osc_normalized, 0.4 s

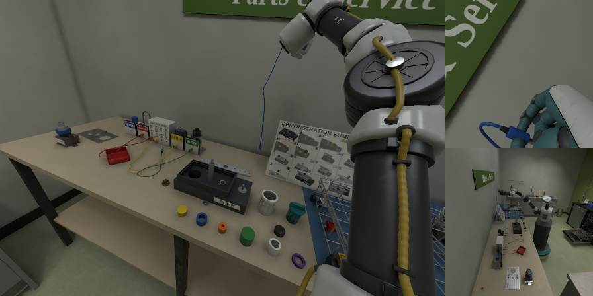R 512 -739 595, 85 -51 11, -50 -86 -7, 0, tips 19 36 105, 19 58 107, 7 45 63, -10 43 56, -22 41 51. Base. Head -43 20. Camera 155 -69 464, 61 -64 -47, -67 -73 12

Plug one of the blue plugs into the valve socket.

[-0.038, 0.026, 0.409, -0.258, -0.277, 0.067, 1.00, 0.000, 0.000, 0.000, 0.000, 0.000, 0.000, 0.000, 0.000, 0.000, 0.000, 0.000, 0.000, 0.000, 0.000, 0.000, 0.000, 0.000, 0.000, 0.000, 0.000]
